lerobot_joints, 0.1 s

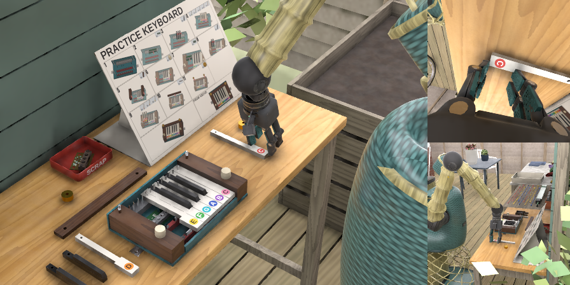R joints 155 10 28 132 -50 -50 155, 508 -137 29, -1 -30 -95, 100 -2 0, 47. Torso joints 429. Camera -189 1018 1049, 47 -64 -61, -80 -60 0
{"j1.pos": 154.6, "j2.pos": 10.1, "j3.pos": 28.3, "j4.pos": 132.4, "j5.pos": -50.0, "j6.pos": -49.9, "j7.pos": 155.1, "grip.pos": 42, "t1.pos": 429.4}

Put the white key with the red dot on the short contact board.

{"j1.pos": 153.3, "j2.pos": 12.4, "j3.pos": 29.9, "j4.pos": 132.4, "j5.pos": -52.3, "j6.pos": -52.2, "j7.pos": 157.2, "grip.pos": 33, "t1.pos": 429.9}
